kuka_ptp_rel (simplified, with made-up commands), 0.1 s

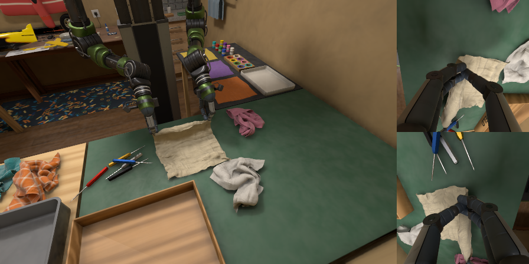R joints -32 -19 110 -34 -49 -135, 415 -85 96, 21 0 -98, -98 0 -21, 0, tips 0 -1 143, 12 -2 146, -12 -2 146. L joints -19 -23 112 -30 -45 -138, 417 157 96, 21 0 -98, 96 17 21, 0, tips 0 5 146, 12 -2 147, -12 -3 147. Torso joints 737. Base. Camera 986 -65 600, -68 21 -70, 32 95 -4

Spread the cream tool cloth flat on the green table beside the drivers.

R: PTP_REL {A1 -1.03, A2 -0.94, A3 -0.54, A4 -0.32, A5 -0.09, A6 1.50}
L: PTP_REL {A1 -0.86, A2 -0.99, A3 -0.65, A4 -0.56, A5 0.03, A6 1.45}
